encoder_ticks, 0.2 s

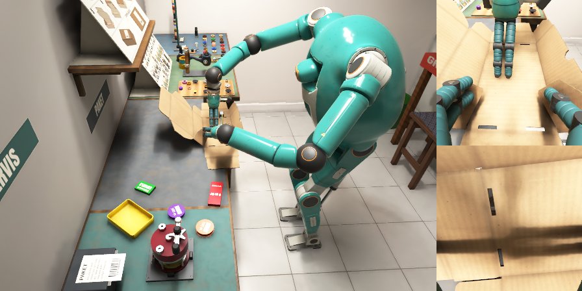R joints 74 35 -64 77 68 -82 -35, 526 -106 -2, 1 1 -100, 0 100 1, 126, tips 0 -103 126, 12 102 129, -12 102 129. L joints 49 44 -39 87 101 -54 23, 505 62 53, 8 -82 -57, -100 -6 -6, 97, tips 0 57 146, 12 -57 147, -12 -57 147. Torso joints 454. Base. Camera 550 1109 838, -3 -77 -63, -100 4 0
2890,2452,1315,2927,2817,1112,1646,126,0,-103,126,12,102,129,-12,102,129,2603,2552,1602,3035,3196,1429,2315,97,0,57,146,12,-57,147,-12,-57,147,454,0,0,2048

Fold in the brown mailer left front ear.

2891,2443,1307,2917,2813,1107,1646,126,0,-100,127,12,100,131,-12,103,128,2607,2548,1599,3034,3191,1432,2320,102,0,60,146,12,-59,147,-12,-59,147,453,0,0,2048
